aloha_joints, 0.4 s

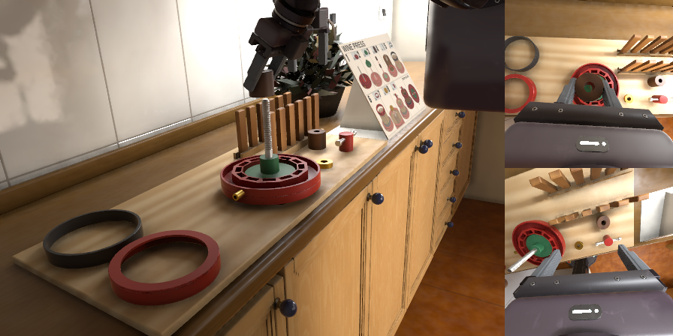R joints 136 46 -130 106 -78 28 -28, 470 -259 245, 0 0 -100, -17 -99 0, 110. L joints 131 12 -109 124 -69 -6 17, 441 -3 245, 57 -4 -82, -8 -100 0, 47. Torso joints 818. Base. Camera 12 644 360, 55 -76 -35, -83 -56 -7
[2.288, 0.201, -1.902, 2.164, -1.212, -0.100, 0.294, 0.43, 2.382, 0.796, -2.270, 1.855, -1.356, 0.489, -0.482, 1.00, 0.818, 0.000, 0.000, 0.000]

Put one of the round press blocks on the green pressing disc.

[2.255, 0.094, -1.907, 2.050, -1.196, -0.104, 0.290, 0.34, 2.383, 0.796, -2.267, 1.859, -1.357, 0.489, -0.477, 1.00, 0.818, 0.000, 0.000, 0.000]
